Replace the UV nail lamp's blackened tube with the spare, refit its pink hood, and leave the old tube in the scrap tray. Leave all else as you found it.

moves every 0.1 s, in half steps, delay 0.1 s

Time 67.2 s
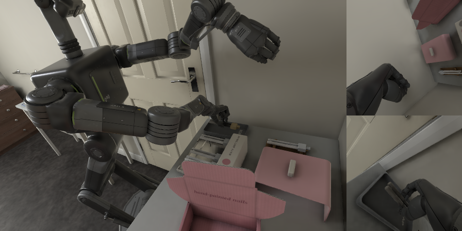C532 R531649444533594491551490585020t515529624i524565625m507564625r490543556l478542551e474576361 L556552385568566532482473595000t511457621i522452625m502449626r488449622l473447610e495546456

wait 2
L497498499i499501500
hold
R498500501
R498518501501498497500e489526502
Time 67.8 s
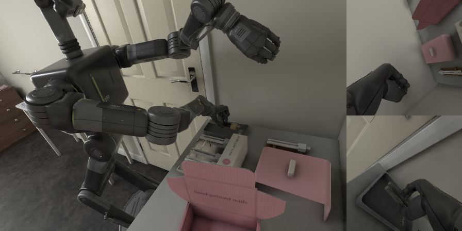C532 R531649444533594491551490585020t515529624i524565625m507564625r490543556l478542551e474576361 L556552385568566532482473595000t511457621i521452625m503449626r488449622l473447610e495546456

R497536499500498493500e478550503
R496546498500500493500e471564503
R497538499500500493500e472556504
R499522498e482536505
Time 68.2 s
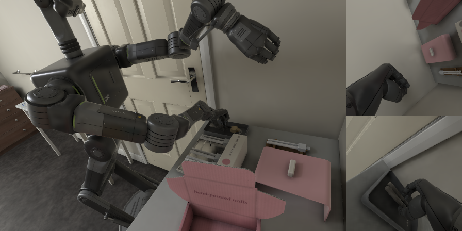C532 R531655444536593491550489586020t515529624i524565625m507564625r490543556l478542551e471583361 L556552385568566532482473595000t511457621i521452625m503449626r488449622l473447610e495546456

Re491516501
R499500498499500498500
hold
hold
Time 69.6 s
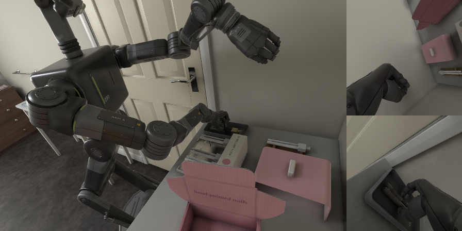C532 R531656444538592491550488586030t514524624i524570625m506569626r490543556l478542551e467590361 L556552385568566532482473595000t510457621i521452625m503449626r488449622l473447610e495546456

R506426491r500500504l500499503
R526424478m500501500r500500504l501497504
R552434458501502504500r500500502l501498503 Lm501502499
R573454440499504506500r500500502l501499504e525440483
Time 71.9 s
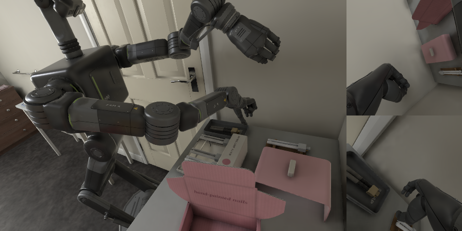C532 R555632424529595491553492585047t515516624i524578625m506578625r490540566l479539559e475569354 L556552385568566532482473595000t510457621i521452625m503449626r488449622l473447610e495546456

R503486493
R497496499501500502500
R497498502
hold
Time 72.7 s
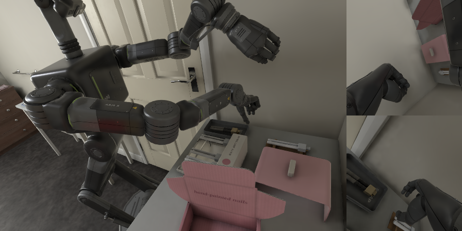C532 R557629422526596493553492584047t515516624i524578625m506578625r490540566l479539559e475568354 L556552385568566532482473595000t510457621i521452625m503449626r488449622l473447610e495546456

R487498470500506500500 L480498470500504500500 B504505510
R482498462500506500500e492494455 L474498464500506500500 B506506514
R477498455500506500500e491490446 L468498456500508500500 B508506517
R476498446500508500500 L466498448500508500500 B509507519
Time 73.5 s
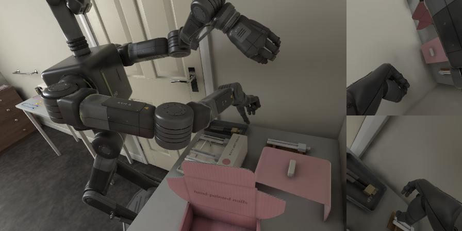C532 R557629422527596493553491584047t515516624i524578625m506578625r490540566l479539559e484567345 L556552385568566532482473595000t510457621i521452625m503449626r488449622l473447610e495544456

R470500433498510501500 L457500435500510500500 B510509523
R471498435498510501500 L458498437500510500500 B510509523
R472498439498510501500 L458496441500510500500 B510508521
R474498443500508500500e476496449 L463496445500510500500 B509508520
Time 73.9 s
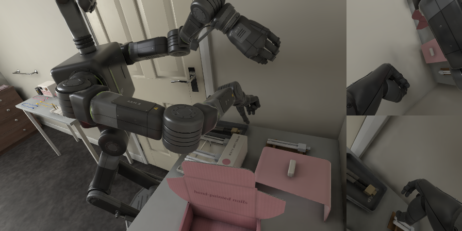C532 R557629422527596493553492584047t515516624i524578625m506578625r490540566l479539559e489567341 L556552385568566533481473594000t510457621i521452625m503449626r488449622l473447610e495543457

R479498454500508500500e480496458 L469498453498508501500 B508507517
R483496461500506500500e484494465 L473498463497506499500 B506506514
R485498469 L477498472 B505504511
R490498478500502500500 L483498482500504500500 B503503508
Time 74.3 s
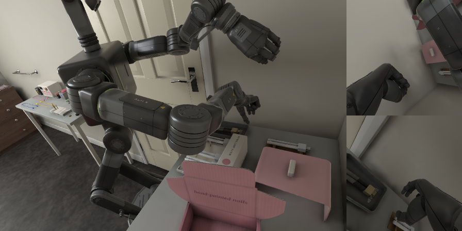C532 R557629422527596493553491584047t515516624i524578625m506578625r490540566l479539559e493566339 L556552385568566532482473595000t510457621i521452625m503449626r488449622l473447610e494543458

R492496488500502500500 L488496489
hold
hold
hold
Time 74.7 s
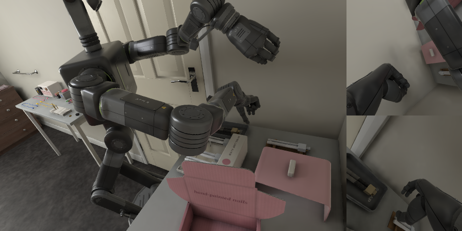C532 R556629421527596493553491584047t515516624i524578625m506578625r490540566l479539559e494566338 L555552384568567532482473595000t510457621i521452625m503449626r488449622l473447610e494542457

hold
R502498499 L498498504
R519502485
R541508468
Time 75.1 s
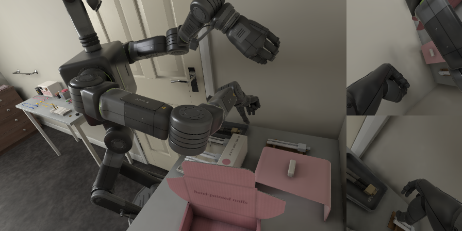C532 R557629421527596493553491584047t515516624i524578625m506578625r490540566l479539559e494566338 L555552385568567532482473595000t510457621i521452625m503449626r488449622l473447610e494542457

R564514452500498500500
R578516444
R585518436500498500500
R587520435500498500500
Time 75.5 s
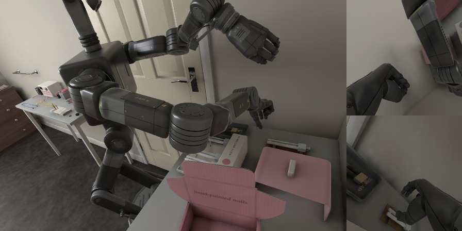C532 R569632412526596493552492585047t515516624i524578625m506578625r490540566l479539559e494565339 L555552384568567532482473595000t510457621i521452625m503449626r488449622l473447610e494542457

R582528439
R573536447
R551548461499498498500
R531554475
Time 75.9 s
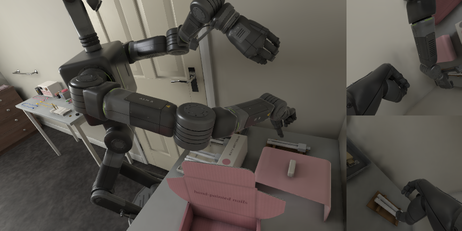C532 R584638401526596494552492585047t515516624i524578625m506578625r490540566l479539559e496569345 L555552384568567532482473595000t510457621i521452625m503449626r488449622l473447610e494542458

R512552489
R502542496
R498524501
hold
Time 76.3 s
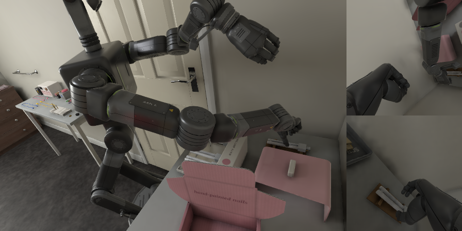C532 R587648398526596494551492586047t515516624i524578625m506578625r490540566l479539559e496577352 L555552385568567532482473595000t510457621i521452625m503449626r488449622l473447610e494542458

R497498502500500500500
hold
hold
R498512501t500505500i500495500m500495500
R499526503
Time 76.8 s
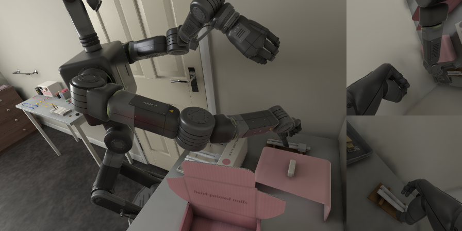C532 R587648398526596494551492585047t515516624i524578625m506578625r490540566l479539559e496578353 L555552384568567532482473595000t510457621i521452625m503449626r488449622l473447610e494542458

R498534504m500495500
R498526504t500504500i500496500m500495500
R496518501t500504500i500496500m500495500
R497506502i500496500m500495500
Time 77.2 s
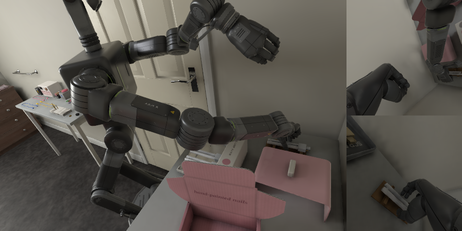C532 R588655398526596494551492585035t515521624i524572625m506571625r490540566l479539559e496581357 L555552385568567532482473595000t510457621i521452625m503449626r488449622l473447610e494542458

R497500502t500504500i500496500m500495500
Rt500504500i500496500m500495500
Rt500504500i500496500m500495500
Rt500504500i500496500m500497500
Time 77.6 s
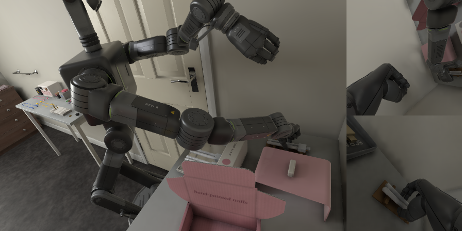C532 R588655398526596494551492586025t515526624i524567625m506565626r490540566l479539559e496582358 L555552384568567532482473595000t510457621i521452625m503449626r488449622l473447610e494542457

Rt500499500i500496500m500500499
Rt500501500i500501500m500498499
Rt500508498i499498499m500495498r500500499
Rt501515497i499496499m500492498r500500497l500500498
Rt502519495i499492498m499491497l501500497
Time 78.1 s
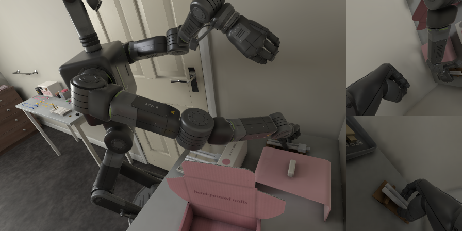C532 R588655398526596494551492586023t515526624i524565625m507564625r490540566l479539559e496582358 L555552384568567532482473595000t510457621i521452625m503449626r488449622l473447610e494542457

R498494501r500500497
R497482502t501517495i499492498m499490496r500500497l501501497
R497464502r500500497
R497444502r500500497l500500498e506464465
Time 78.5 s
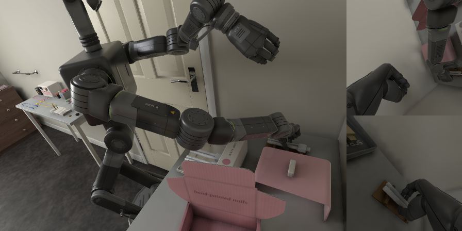C532 R588655398526596494551492585021t515528624i524564625m506564625r490540562l479539556e496582358 L555552384568567532482473595000t510457621i521452625m503449626r488449622l473447610e494542457

R497428502r500500497l500500498
R488414508
R473408518498500501500
R446420534493502504500r500501498l500501498
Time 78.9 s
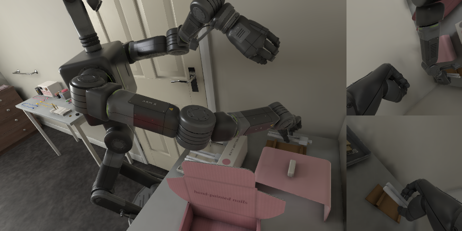C532 R587643399527596494551492585021t515528624i524564625m506564625r490540559l479539553e497574350 L555552384568567532482473595000t510457621i521452625m503449626r488449622l473447610e494542457

R421440550490504507500
R404458561487506509500e501436473
R398468563488508508500r499501499l500501499e501452483
R395474558489508509500e499466488
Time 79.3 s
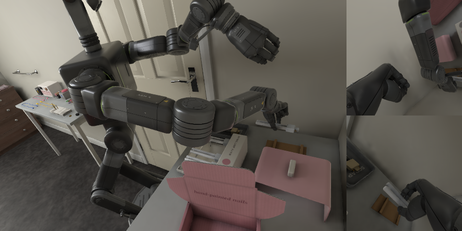C532 R575631406524596488553498585020t515528624i524564625m506564625r490541557l479540552e496562341 L555552384568567532482473595000t510457621i521452625m503449626r488449622l473447610e494542458

R388480553491506508500e497480488
R385484540497502502500m500490496r500502499l500501500e489492476
R381488531504500495500e480508466
R379494520509498492500e470522455
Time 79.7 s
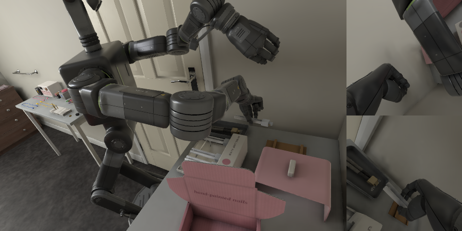C532 R554627415519596481556505583020t515528624i524564625m506564625r490542556l478541551e496557339 L555552385568567532482473595000t510457621i521452625m503449626r488449622l473447610e494542457

R378496516509496492500e467528454
R385500511509496492500e468528459
R392500511507496493500
R408500510507496493500
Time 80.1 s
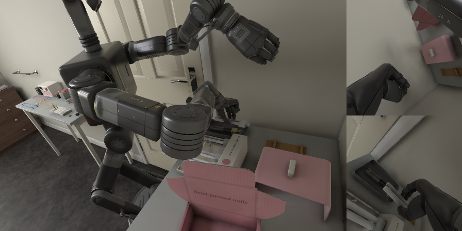C532 R532627418525596487554497584020t515528624i524564625m507564625r490543556l478542551e490562330 L555552384568567532482473595000t510457621i521452625m503449626r488449622l473447610e494542457

R425500509
R456498505503498498500
R481498503
hold
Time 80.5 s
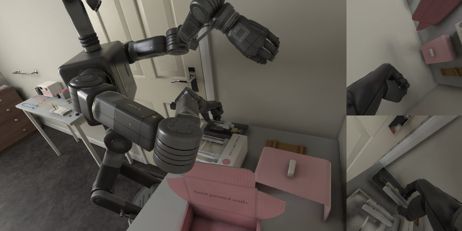C532 R518627420529595491553492585020t515528624i524564625m507564625r490543556l478542551e486566327 L555552385568567532482473595000t510457621i521452625m503449626r488449622l473447610e494542458

hold
hold
hold
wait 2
R501498504 L499498506 B500500499
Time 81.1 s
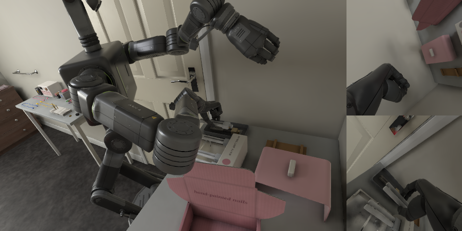C532 R518627420529595491552492585020t515528624i524564625m507564625r490543556l478542551e486566326 L555552384568567532482473595000t510457621i521452625m503449626r488449622l473447610e494542457

R502498511 L503498512500498500500 B499499497
R505498518500498500500 L509498521 B497498494
R509498525499496498500 L515496531500496500500 B495497490
R511496531499494498500 L518496538500494500500 B493496486
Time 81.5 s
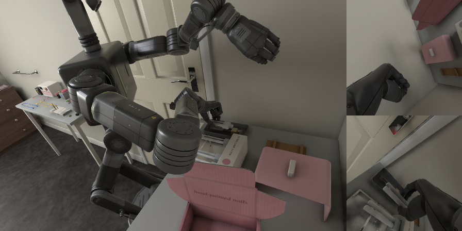C532 R518627420529595491553492584020t515528624i524564625m507564625r490543556l478542551e486567327 L555552385567567532483473595000t510457621i521452625m503449626r488449622l473447610e494542457

R514496539500492500500 L522496548500492500500 B492494483
R518498546500492500500 L527498554500492500500 B491493481
R522498548500490500500 L533498560499492498500 B490493479
R524498551502490499500e530494545 L536498565499490498500 B489493478
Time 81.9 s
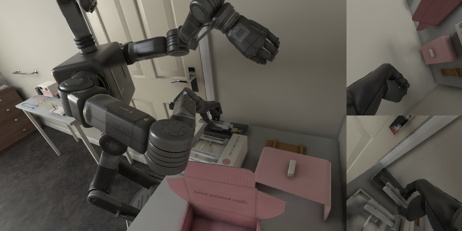C532 R518627420529595491553492584020t515528624i524564625m507564625r490543556l478542551e482567327 L555552384567567531483473595000t510457621i521452625m503449626r488449622l473447610e494543457

R522496555502490499500 L537496569500490500500 B489493477
R522498558500490500500 L535496570500490500500 B489493477
R523498557500490500500 L537498569500490500500 B489493476
R524498554500490500500 L534498566500490500500 B490493477
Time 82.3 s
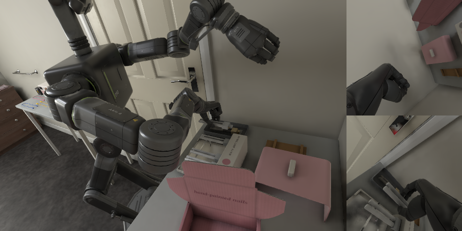C532 R518627420529595491553492584020t515528624i524564625m507564625r490543556l478542551e477566328 L555552384568567531483473595000t510457621i521452625m503449626r488449622l473447610e495545456

R523496549499490498500 L534498562500490500500 B490493478
R521496546500492500500 L530496557500490500500 B491493481
R518498541502492499500 L527498552500492500500 B492494483
R513498534502494499500 L522496543500494500500 B493495486
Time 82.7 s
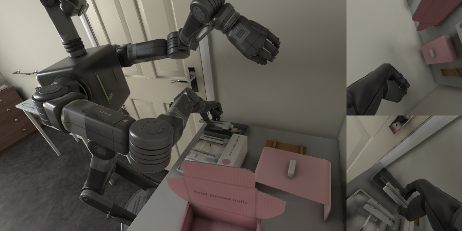C532 R518627420529595491553492584020t515528624i524564625m507564625r490543556l478542551e471565329 L555552384567567531483473595000t510457621i521452625m503449626r488449622l473447610e494546455

R511498527 L519498536500496500500 B494497488
R507498522499498498500 L511496527 B496498492
R503498512500498500500 L504496517500498500500
Rt500516496m499489496 L501498509
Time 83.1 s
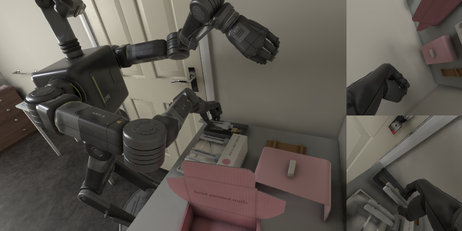C532 R518627420530595491553491584020t515528624i524564625m507564625r490543556l478542551e468566330 L555552384568567531483473595000t510457621i521452625m503449626r488449622l473447610e494546455

hold
hold
hold
hold
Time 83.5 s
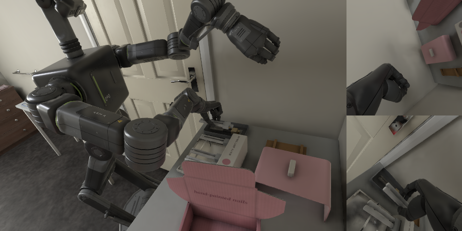C532 R519627420529595492553491584021t515527624i524563625m506563625r490543556l478542551e468566331 L555552385567567531483473595000t510457621i521452625m503449626r488449622l473447610e494546455

hold
hold
hold
R483500485 L493528500500508507500e503508512
R465502468 L486558500502514513500e506520523
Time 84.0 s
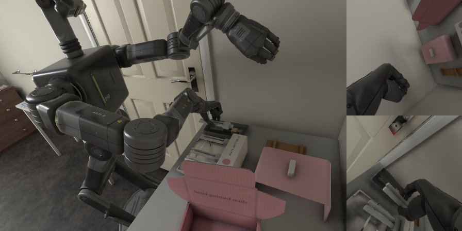C532 R518627420529595492553491584021t515527624i524563625m506563625r490543556l478542551e468566331 L555552385567567531483473595000t510457621i521452625m503449626r488449622l473447610e494546455

R446504452501500497500 L480590499501520519500e506542527
R442506445 L479598497500522522500
R445518446501500497500 L478604496499526524500
R452534453 L479606497501526523500
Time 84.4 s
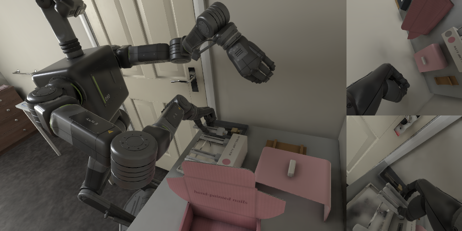C532 R509628411530595492553490584021t515527624i524563625m506563625r490543556l478542551e462567322 L552569384562575523499471596000t510457621i521452625m503449626r488449622l473447610e495553459

R470546469 L479608497501526523500
R486548483 L479608497501526523500
R498542494 L480606499499524524500
R502532499 L480608499499524524500
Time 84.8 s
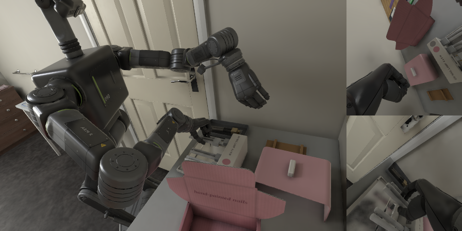C532 R504636405531595492553490584021t515527624i524563625m506563625r490543556l478542551e455572316 L548590382553583514519472594000t510457621i521452625m503449626r488449622l473447610e494564461

R501516502 L479606497499524524500
L478604496501526523500e487528484
L479600497501526523500e492510484
L483592499502522521500e495498482
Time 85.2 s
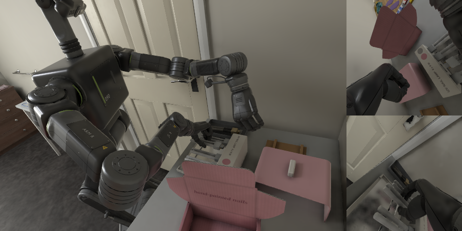C532 R505640405531595492553490584021t515527624i524563625m506563625r490543556l478542551e454575316 L543613381540592506541476588000t510457621i521452625m503449626r488449622l473447610e491572458

L487578499500516514500e496500479
L490566499499510510500e495502482
L496548501e497500488
L497536502e497498492
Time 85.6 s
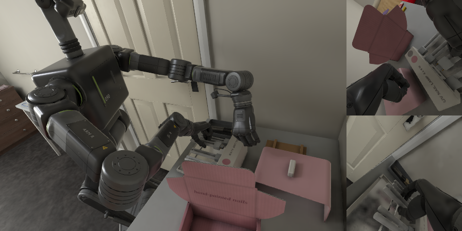C532 R505640405531595492553490584021t515527624i524563625m506563625r490543556l478542551e455575316 L541626380533594504549480585000t510457621i521452625m503449626r488449622l473447610e490572456

L498518501e499498496
hold
Rt502517495
hold
